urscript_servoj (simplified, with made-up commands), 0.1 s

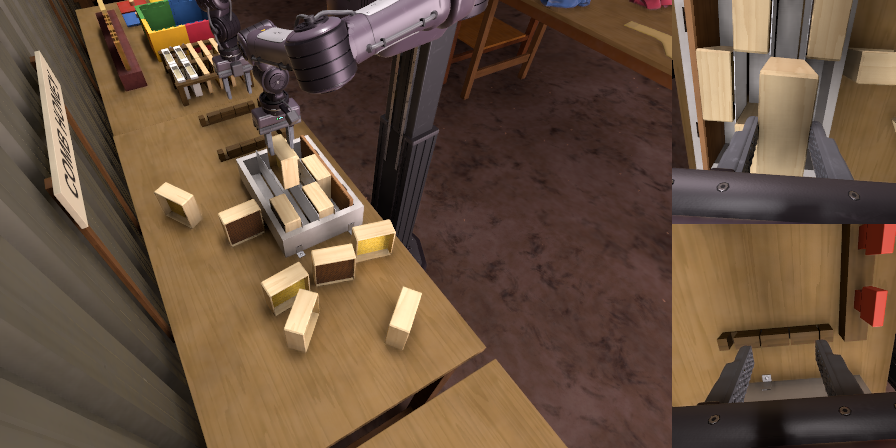R joints 85 89 -122 118 -56 -17 31, 290 -384 196, 0 0 -100, -99 11 0, 57. L joints 84 5 -110 101 -71 -11 89, 334 -36 230, 0 0 -100, 99 -11 0, 45. Torso joints 930. Base. Camera 683 703 908, -37 -51 -78, -82 58 1
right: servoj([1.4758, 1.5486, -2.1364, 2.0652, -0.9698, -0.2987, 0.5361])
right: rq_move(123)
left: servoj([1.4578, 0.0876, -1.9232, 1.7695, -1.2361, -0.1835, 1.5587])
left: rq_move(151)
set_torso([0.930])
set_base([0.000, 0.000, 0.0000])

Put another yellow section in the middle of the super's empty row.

left: servoj([1.4269, 0.0778, -1.9486, 1.7329, -1.2087, -0.2052, 1.5326])
left: rq_move(174)
set_base([0.000, 0.000, -0.0001])
